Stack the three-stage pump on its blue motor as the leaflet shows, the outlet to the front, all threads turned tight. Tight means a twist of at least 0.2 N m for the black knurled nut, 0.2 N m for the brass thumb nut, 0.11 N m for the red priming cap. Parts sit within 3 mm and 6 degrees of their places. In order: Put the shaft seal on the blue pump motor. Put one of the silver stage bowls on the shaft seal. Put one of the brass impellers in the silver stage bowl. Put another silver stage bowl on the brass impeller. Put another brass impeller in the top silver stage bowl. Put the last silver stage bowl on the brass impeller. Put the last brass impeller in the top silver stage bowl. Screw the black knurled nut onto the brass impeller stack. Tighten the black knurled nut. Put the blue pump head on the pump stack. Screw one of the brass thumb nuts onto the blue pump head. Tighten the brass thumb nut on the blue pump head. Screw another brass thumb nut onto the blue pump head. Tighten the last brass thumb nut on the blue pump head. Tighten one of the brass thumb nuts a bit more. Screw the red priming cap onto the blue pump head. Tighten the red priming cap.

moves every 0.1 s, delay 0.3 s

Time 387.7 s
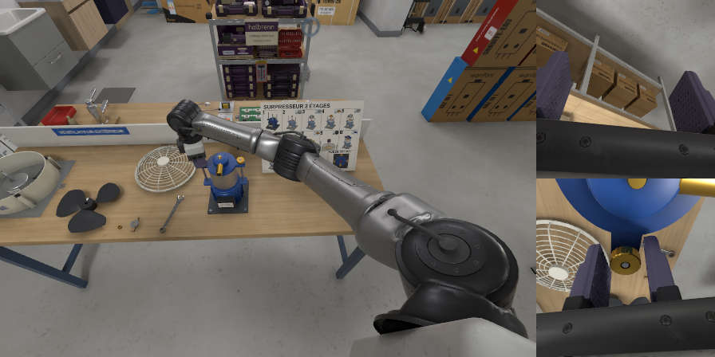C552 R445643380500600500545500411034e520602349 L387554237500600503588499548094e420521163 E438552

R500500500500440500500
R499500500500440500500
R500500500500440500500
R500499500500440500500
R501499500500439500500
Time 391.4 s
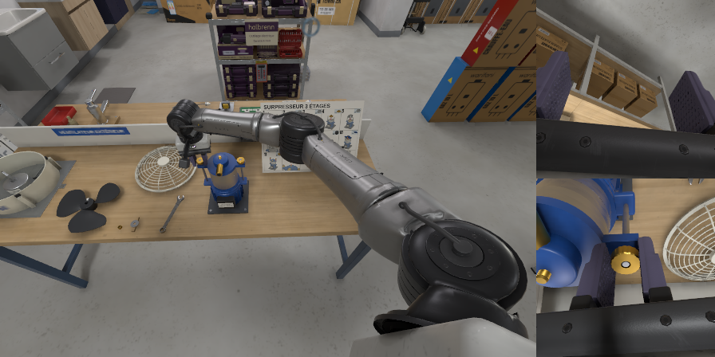C552 R445642380500600500400500506025e522592353 L387554237500600503588499548094e420521163 E438552

R501500500500560500500e501507498
R502500500500561500500
R502500500500561500500
R502500500500560500500
R502500499500560500500
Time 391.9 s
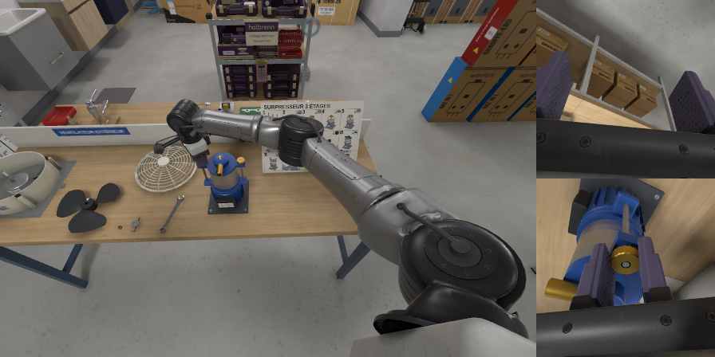C552 R445643380500600500461500592025e522595352 L387554237500600503588499548094e420522163 E438552

R502500499500561500500
R502500499500560499500
R502500499500560499500
R502500499500560499500
R502500499500560499500
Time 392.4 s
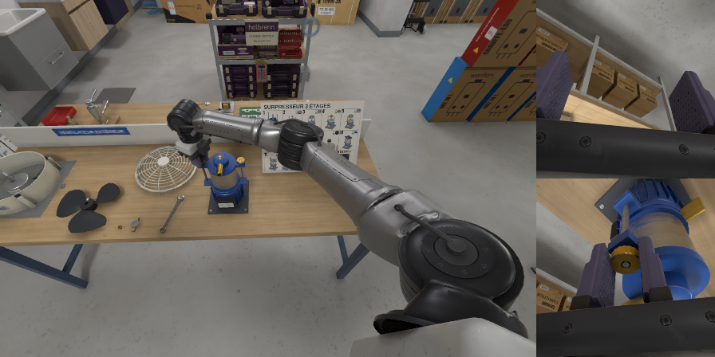C552 R445642380500600500567500575025e522597351 L387554237500600503588499548094e421521163 E438552

R501500498500561500500e498509496
R501500498500561500500
R501500498500560500500
R501500499500560500500
R500500499500558500500
